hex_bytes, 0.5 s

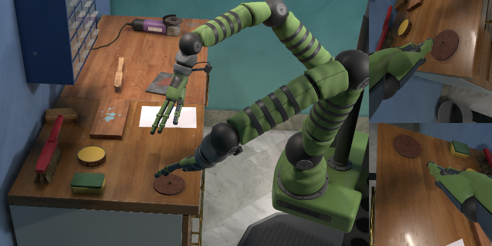R 5 956 1551, 10 98 17, -60 19 -78, 31, tips 63 122 85, 27 163 112, 4 174 119. L 31 977 1135, -13 96 -25, 65 -11 -75, 31, tips 63 -122 85, 27 -162 112, 4 -174 119. Camera 1921, 1 54 84, 100 -2 0

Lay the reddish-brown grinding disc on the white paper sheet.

9A4A2C92183E78B517BBB80080080080080080080080080087791594C7D677C8B9BC1800800800800800800800800800
